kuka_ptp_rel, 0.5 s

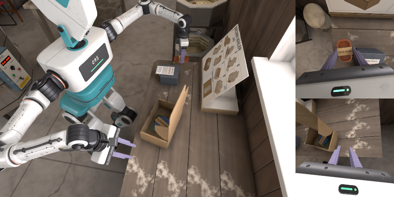R joints 110 73 -96 110 104 -72 33, 487 -281 941, 35 35 -87, 13 -94 -32, 35. L joints 116 73 -117 93 98 -88 45, 442 453 846, 0 0 -100, 44 -90 0, 60. Torso joints 248. Base. Camera 721 -473 1634, -33 52 -79, 89 45 -7

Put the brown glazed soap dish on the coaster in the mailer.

R: PTP_REL {A1 0.14, A2 0.03, A3 0.10, A4 0.06, A5 0.07, A6 -0.18, A7 0.08}
L: PTP_REL {A1 1.05, A2 -13.44, A3 2.13, A4 1.69, A5 6.11, A6 -0.11, A7 2.65}
L: GRIP(50.9)
SET_torso({t1 -1.4})
